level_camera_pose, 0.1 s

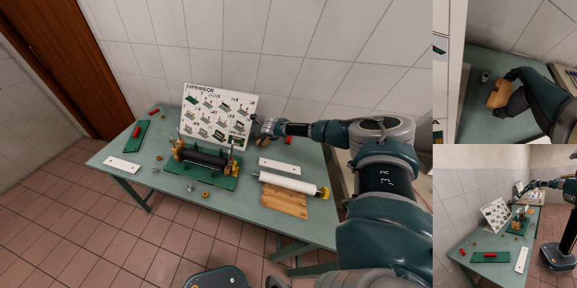R 273 579 585, -11 98 14, 71 -2 70, 75, tips 15 2 125, 23 92 125, 6 91 126, -10 40 57, -21 41 52. Base. Head -11 46. Camera 614, 0 72 69, 100 0 0
R568645396489598514571498570075t500500500i500500500m500500500r500500500l500500500 B500500500 E500500

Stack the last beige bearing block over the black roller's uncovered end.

R573645394486598511554498584060t501521500i499490500m500488499l500501499
